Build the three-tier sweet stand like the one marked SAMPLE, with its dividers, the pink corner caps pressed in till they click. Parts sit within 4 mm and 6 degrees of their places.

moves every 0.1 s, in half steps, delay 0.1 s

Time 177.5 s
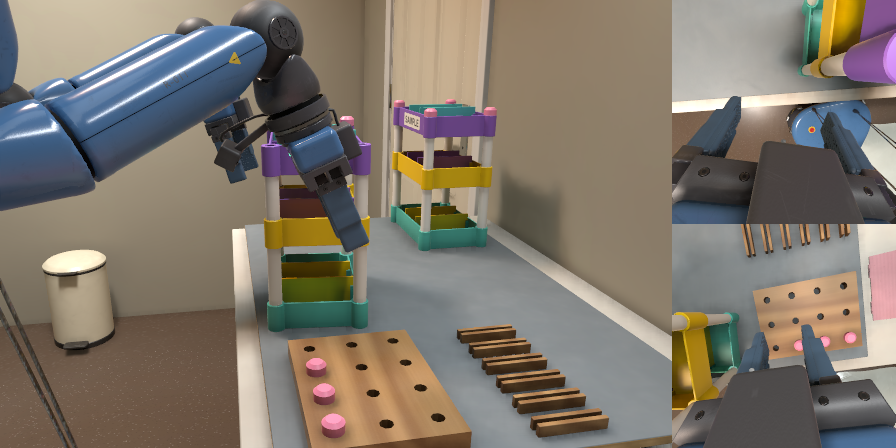C517 R503561401539592508520500402040e419523346 L461554496529596498495500400094e385523449

R468596479500500497500
R479596486500502497500
R488578491
R495554497
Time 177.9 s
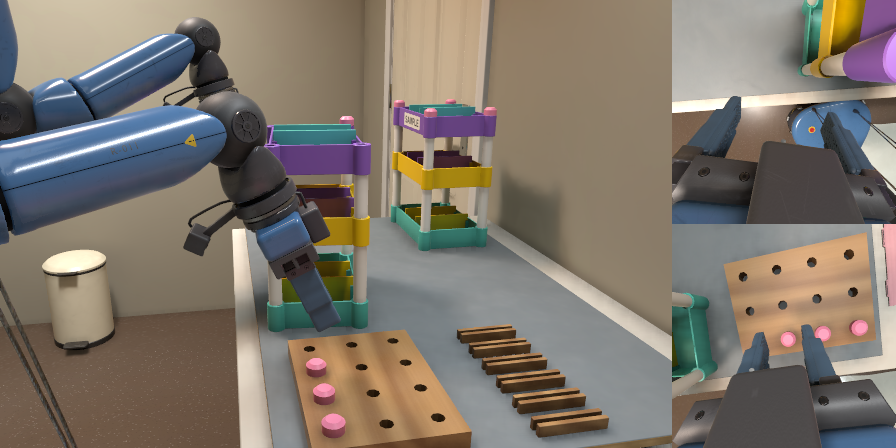C517 R498579398541591508519500402040e413523341 L461554496529596498495500400094e385523449

R497528500
hold
hold
hold
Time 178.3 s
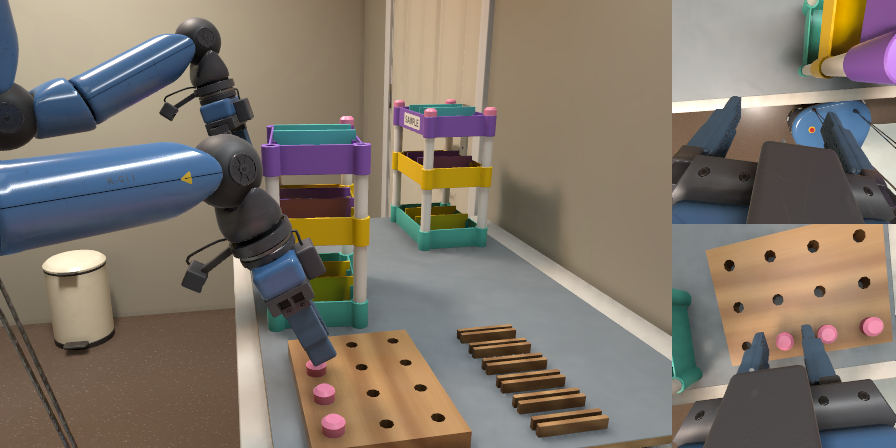C517 R497585398541591508519500402040e413523341 L461555496529596498495500400094e385523449

R501514502
R502528503499498498500
R502528503
R501522502
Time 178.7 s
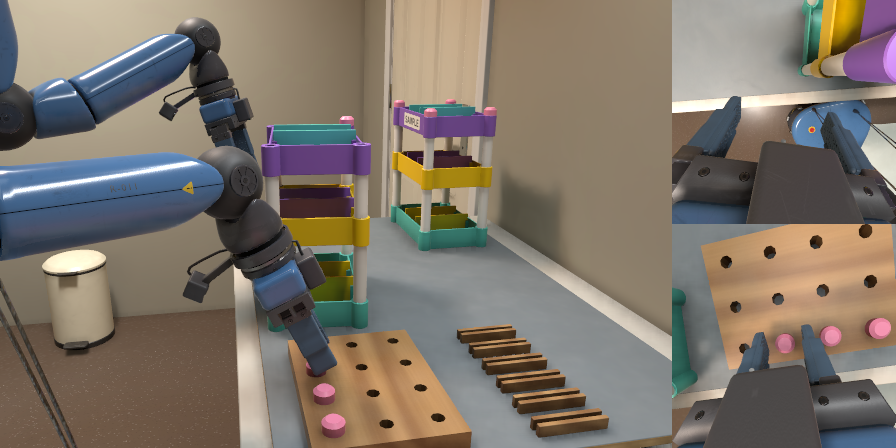C517 R498590398542591508520500402040e414523341 L461555496529596498495500400094e385523449

R500512500
hold
hold
R500498500500500500460
hold
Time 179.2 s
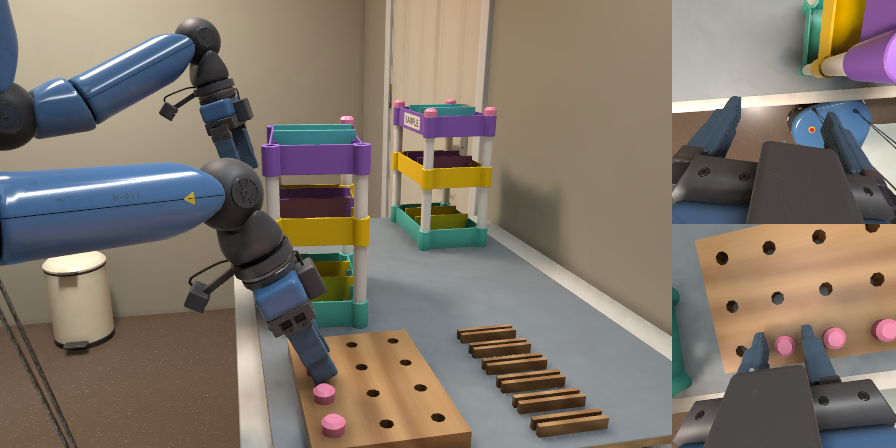C517 R498591398542590508520500402040e414523342 L461554496529596498495500400094e385523449

R500500500
hold
hold
hold
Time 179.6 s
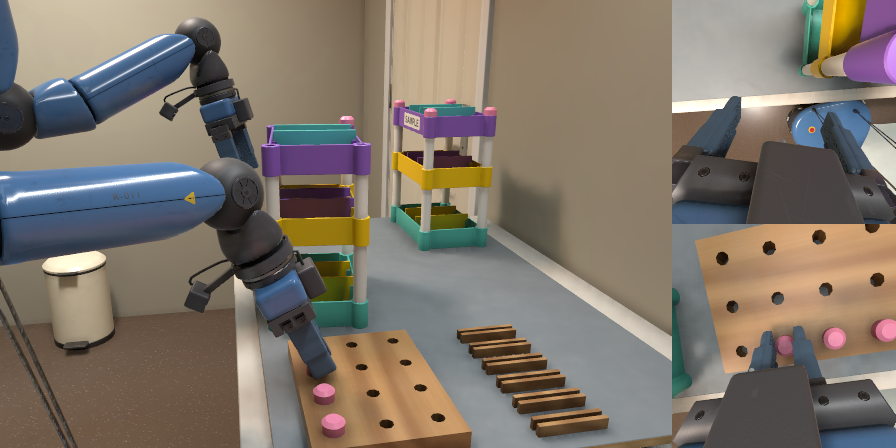C517 R498591398542590508520500402022e414523342 L461554496529596498495500400094e385523449

R500496500
R500478500
R498456501
R501430504
R503410510
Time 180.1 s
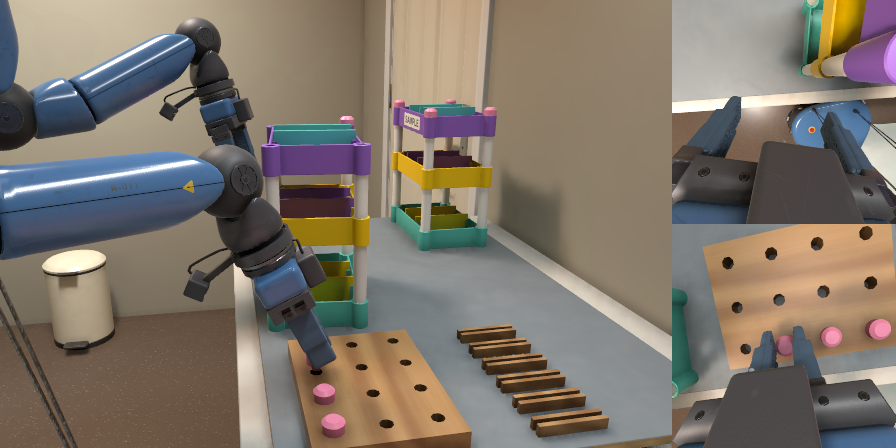C517 R497584399542590508520500402022e413523341 L461555496529596498495500400094e385523449

R506402518
R509402524
R513404533
R515408539
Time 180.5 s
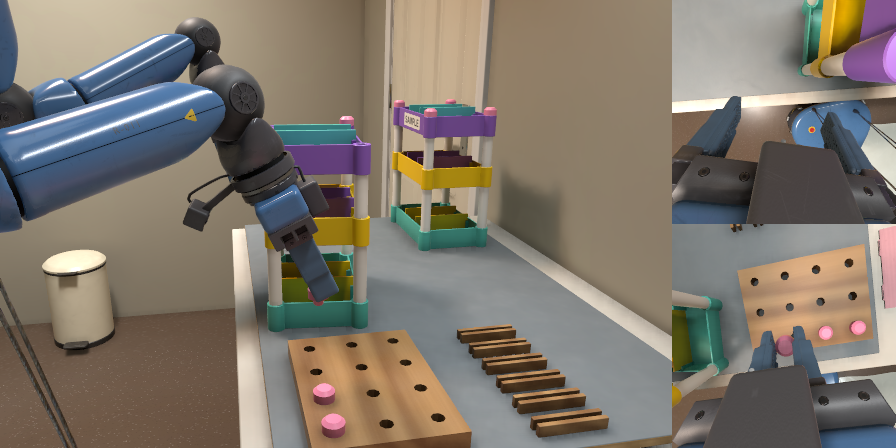C517 R499560404542590508520500402022e418523345 L461554496529596498495500400094e385523449

R517410545
R520414551
R522418557
R523422561
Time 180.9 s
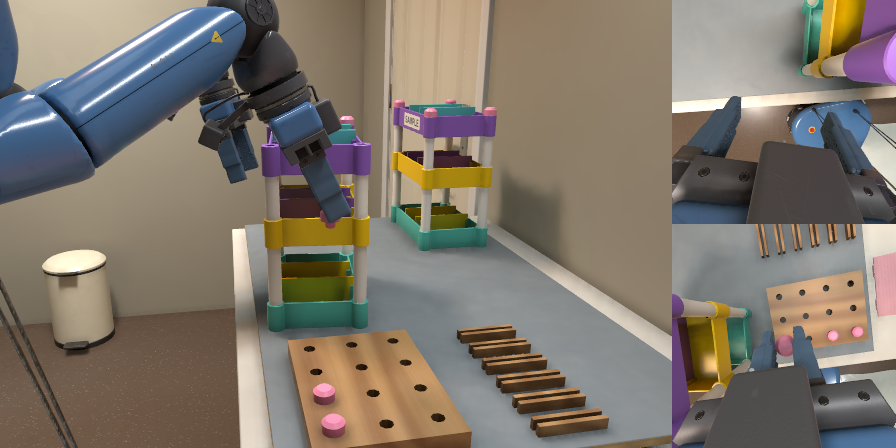C517 R503543413542590508520500402022e430522357 L461554496529596498495500400094e385523449

R523428565
R527434570
R527446573
R524460570
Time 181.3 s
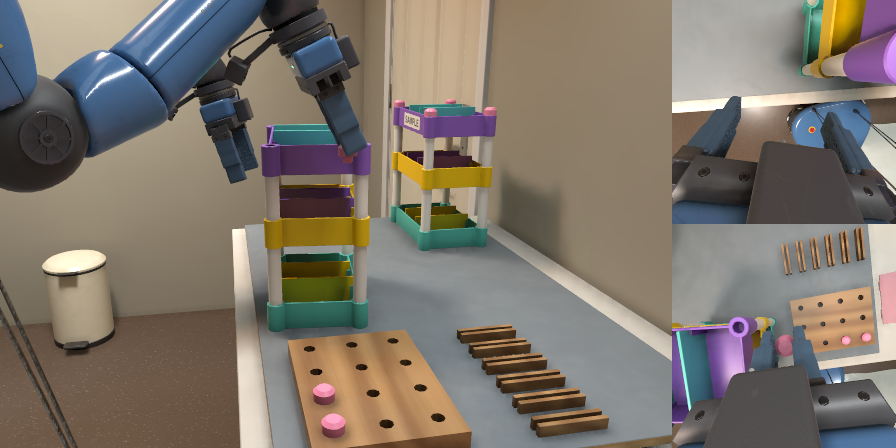C517 R509526430542591508520499402022e441515373 L461555496529596498495500400094e385523449

R518486552
R511506530
R504508512
hold
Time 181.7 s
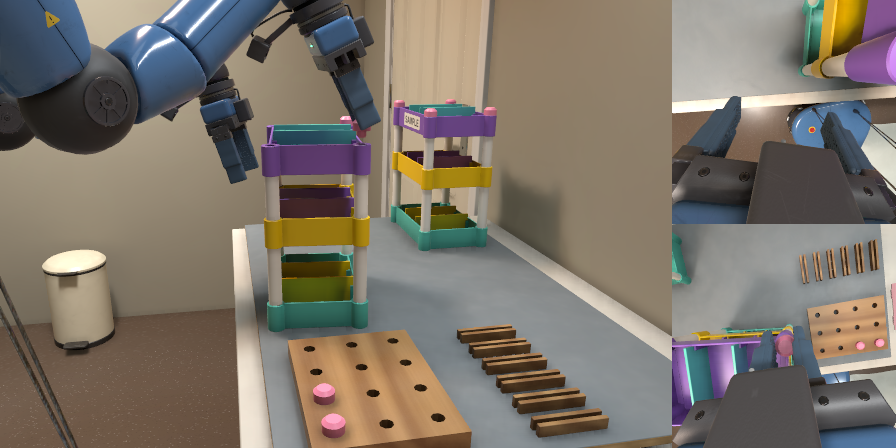C517 R512525438542591508520499402022e445512379 L461555496529596498495500400094e385523449

hold
hold
R499504498
R499510498
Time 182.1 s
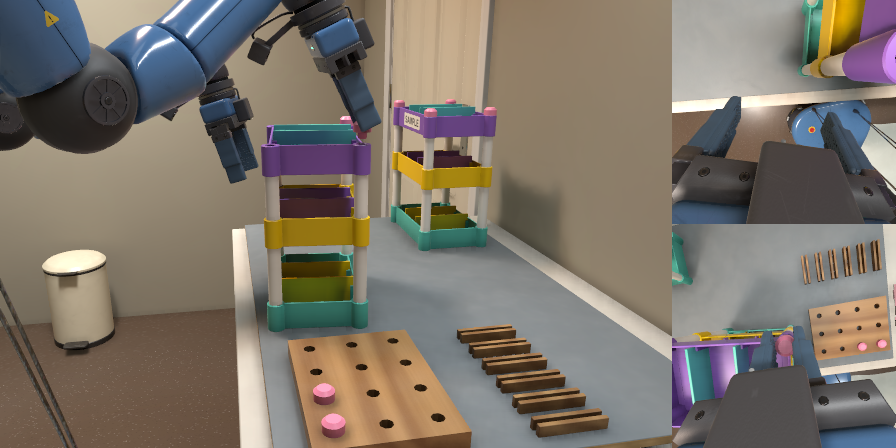C517 R512526438542590508520500402022e444512379 L461554496529596498495500400094e385523449

R499512498
R499512498
R499512498
R500510500
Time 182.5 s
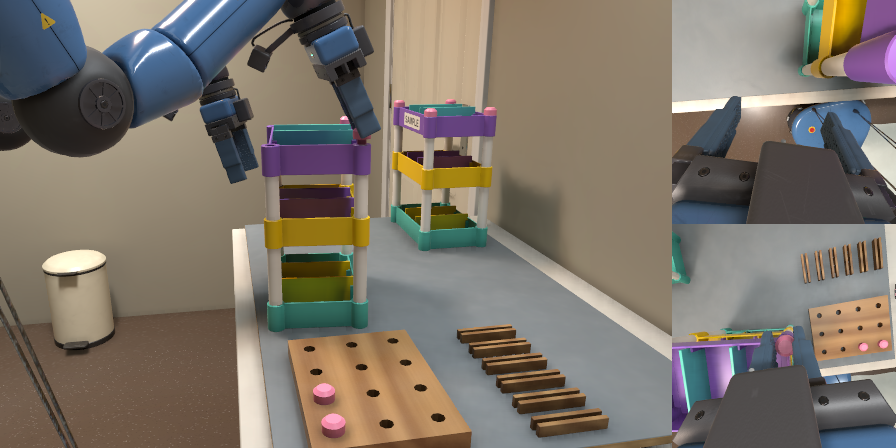C517 R512529438542590508520500402022e444513378 L461554496529596498495500400094e385523449

R500506500
hold
hold
hold
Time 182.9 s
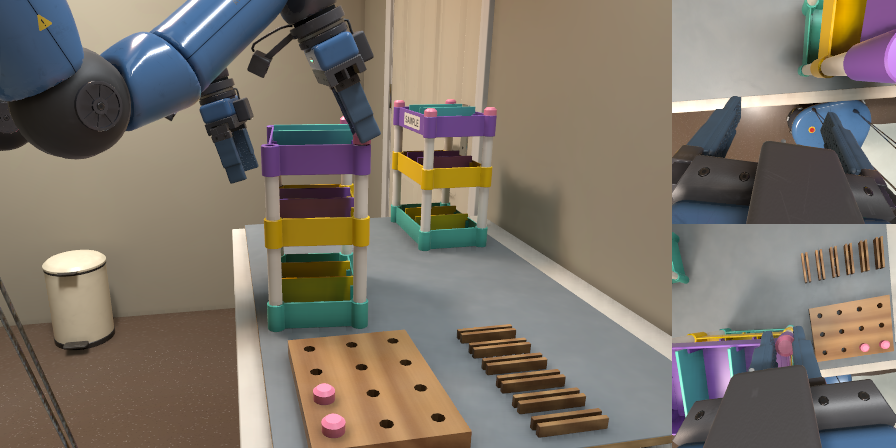C517 R512529438542590508520500402022e443513377 L461554496529596498495500400094e385523449

hold
hold
hold
hold
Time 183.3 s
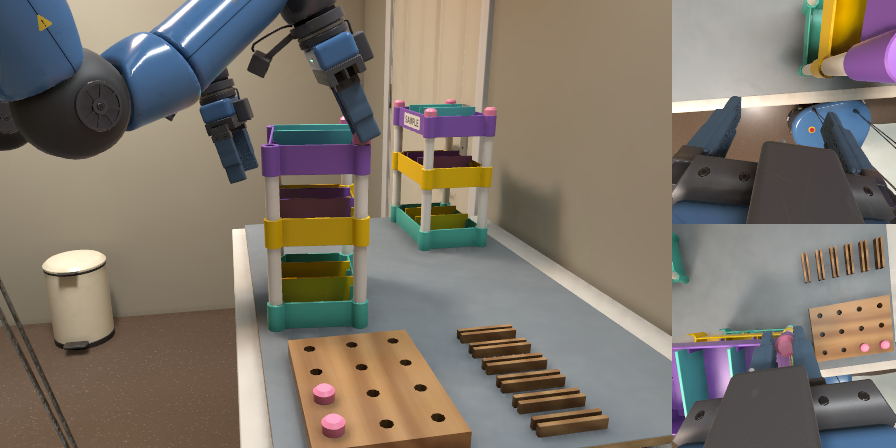C517 R512529438542590508520500402022e443513377 L461554496529596498495500400094e385523449

hold
hold
hold
hold
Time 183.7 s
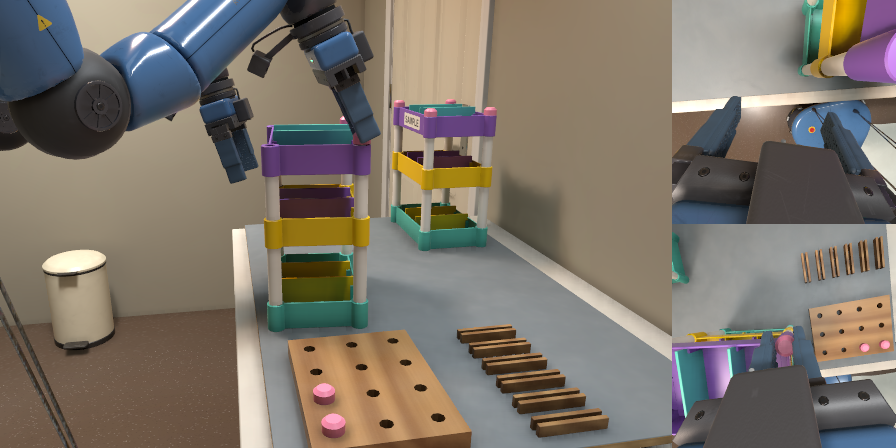C517 R512529438542590508520500402022e443513377 L461554496529596498495500400094e385523449

hold
hold
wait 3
R500502500501500502518
hold
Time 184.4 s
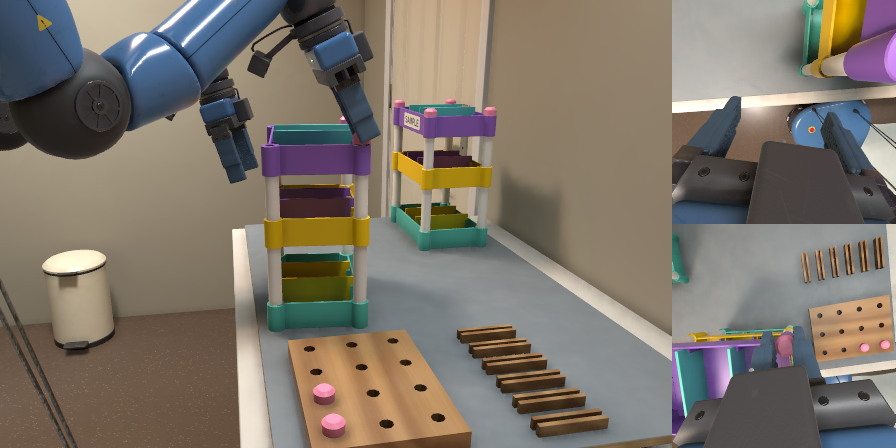C517 R512529438542590508520500402022e443513377 L461554496529596498495500400094e385523449

hold
hold
hold
R500490500
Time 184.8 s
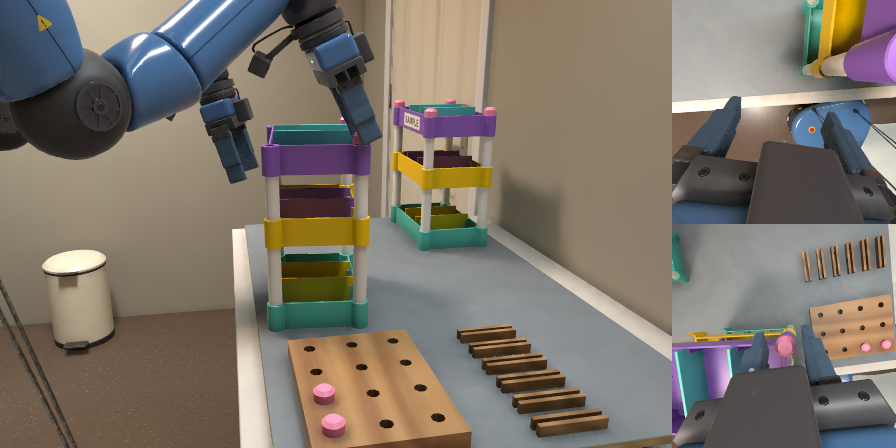C517 R512530438541591509520500402040e443513377 L461555496529596498495500400094e385523449

R504476502500500500466
R506476501
R503488500
hold
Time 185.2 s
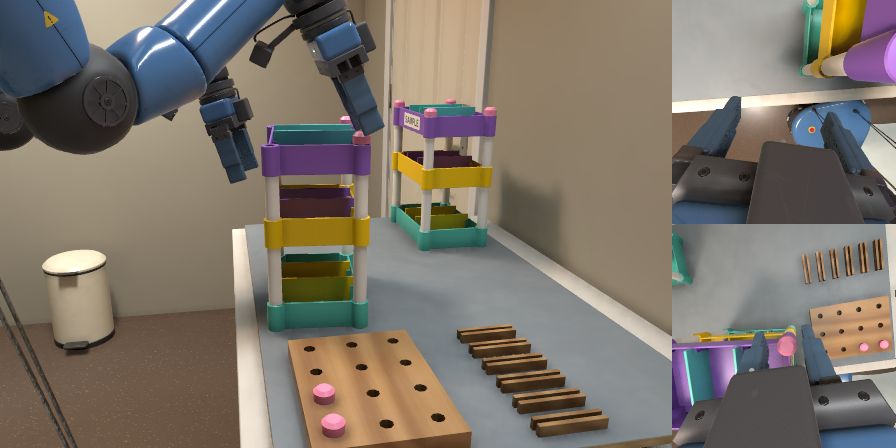C517 R512526438541591509520500402025e445512379 L461554496529596498495500400094e385523449

hold
hold
hold
R500502500
R500506500
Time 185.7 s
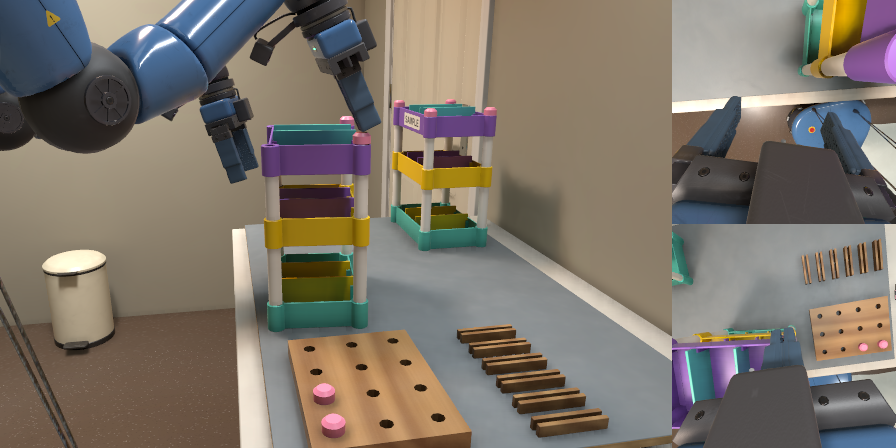C517 R513526438541591509520500402002e445512379 L461554496529596498495500400094e385523449

R500510500
R500516500
R502522499
R502528499498500501500
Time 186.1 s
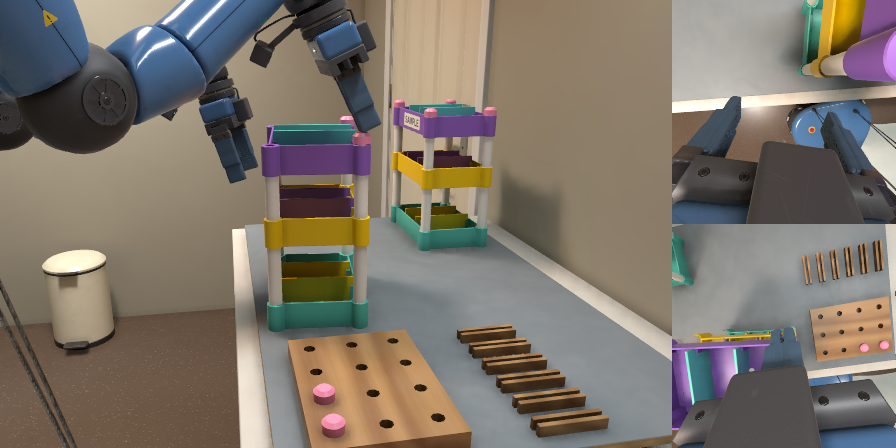C517 R512526438542590509520501402002e445512378 L461554496529596498495500400094e385523449

R503534500
R503544500
R502538499
R502524499
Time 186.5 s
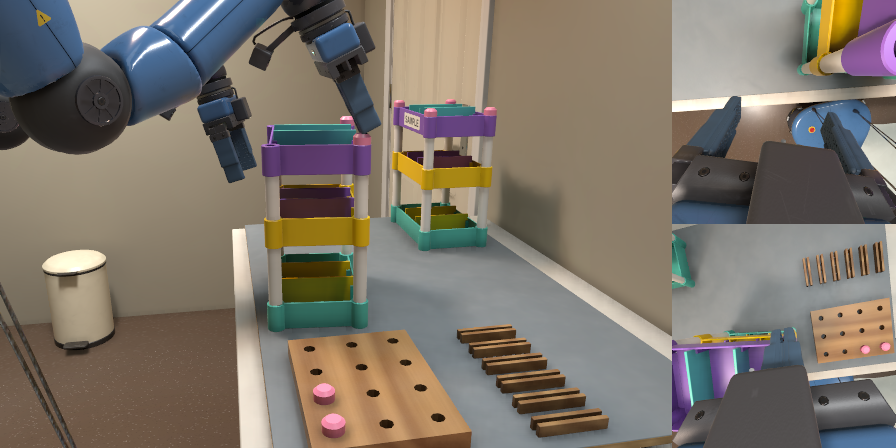C517 R512526438544590510520501402002e444512378 L460554496530596499495500400094e385523449

R503514500
R500504500
R499494498
R500486500
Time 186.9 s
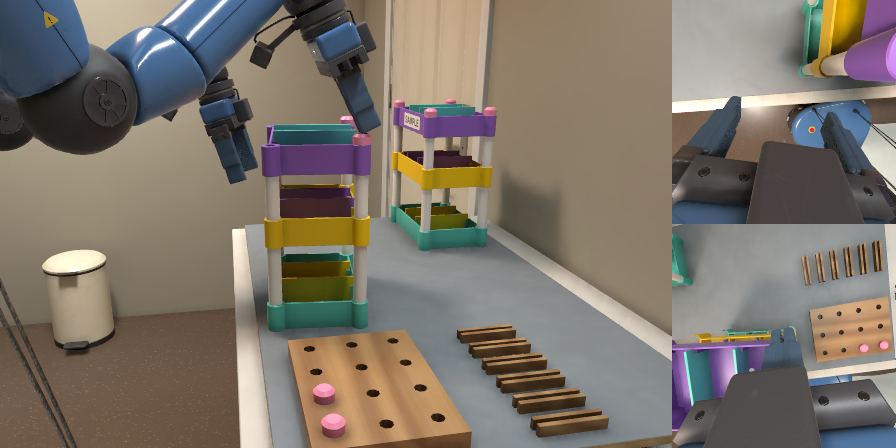C517 R513526438541591508520500402002e445512379 L461555496529596498495500400094e385523449

R500484500
hold
hold
R500500500
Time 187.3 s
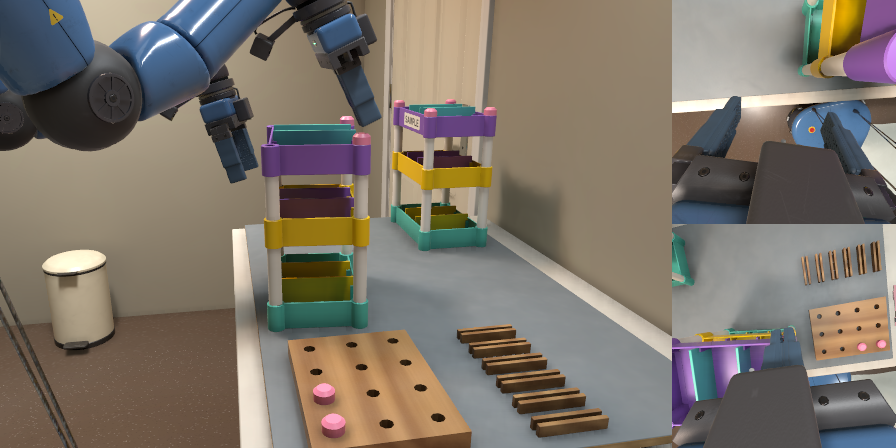C517 R512524438541591509520500402002e445512380 L461554496529596498495500400094e385523449

hold
R498492494 L497498510
R496480485498500501538 L490494526
R490486462498498501500 L481490548
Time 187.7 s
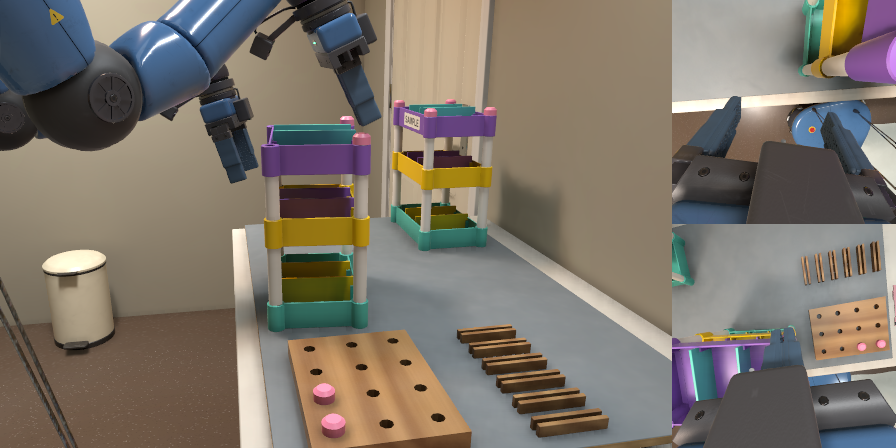C517 R512522437541591508520500402002e446511379 L460554499529596498495500400094e386523450

R485508433500494503500 L475488565
R480534414498492504500 L471492573
R480550409498490504500 L471496573
R480560414498490507500 L479504560
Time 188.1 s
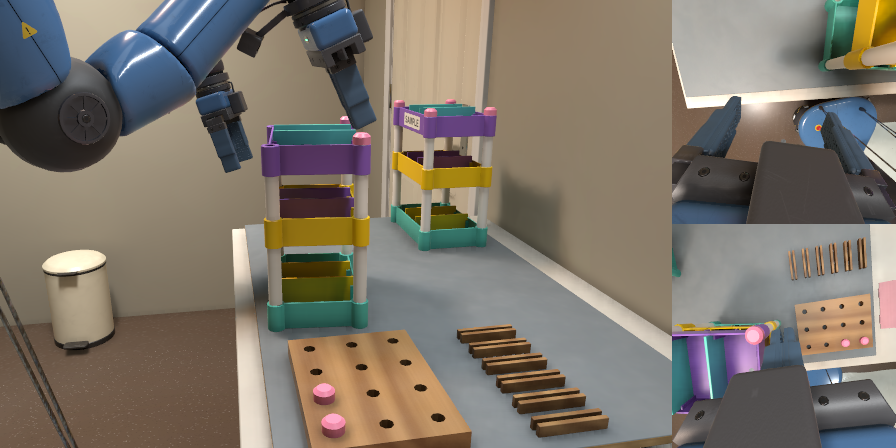C517 R509527422539592509525500403002e439518366 L455552512529596498495500400094e389522457

R481568418498490507500 L487512538
R481574424498488507500 L492514519
R480578426496486508500
R483582430498488507500
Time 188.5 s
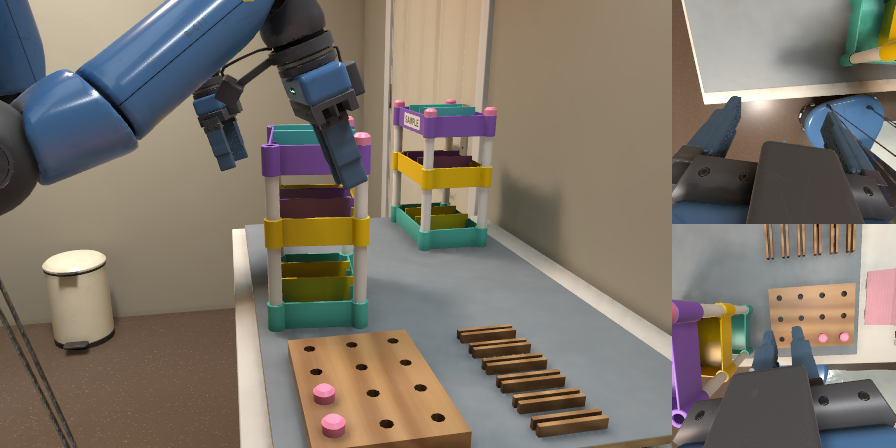C517 R505542405533594511533500406034e428522352 L452554520529596498495500400094e390522459

R485586436498488507500
R486592443497488505500
R487596451497490505500
R489598460497490505500
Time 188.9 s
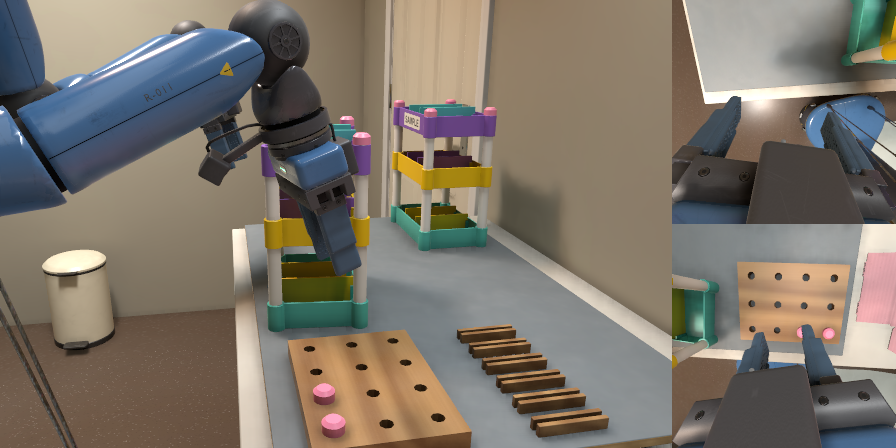C517 R501562391527596512542500409040e417523345 L452554519529596498495500400094e390522459

R491600469498492504500
R494586479500494503500
R497564490500496503500
R499538496
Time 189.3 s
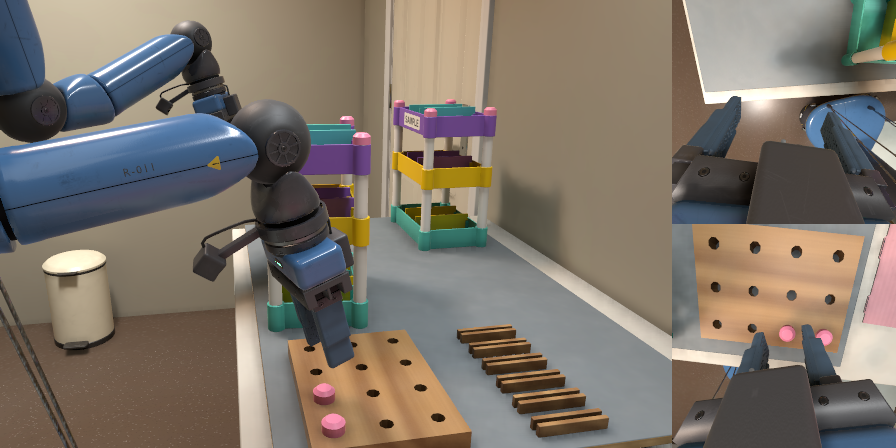C517 R500582385523597513547500412040e415523343 L452554520529596498495500400094e390522459

R500514500
hold
hold
R500500500
